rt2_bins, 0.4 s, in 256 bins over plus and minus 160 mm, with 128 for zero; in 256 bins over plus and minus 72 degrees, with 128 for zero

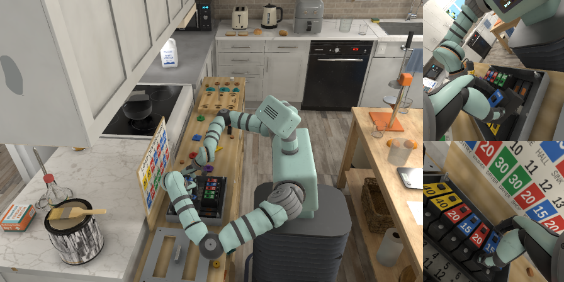R 520 -66 909, 1 1 -100, 100 1 1, 43, tips 13 12 104, 18 67 105, 4 67 105. L 465 102 980, 0 0 -100, 37 93 0, 20, tips 13 -23 104, 18 -55 105, 3 -55 105. Base. Camera 204 1083 2012, 13 -80 -58, -99 -13 -4

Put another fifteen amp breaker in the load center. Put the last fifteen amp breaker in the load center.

0 127 128 115 128 128 128 168 128 128 128 128 128 128 128 128 128 128 128 128 128 128 128 240 128 128 128 128 128 128 128 128 128 128 128 128
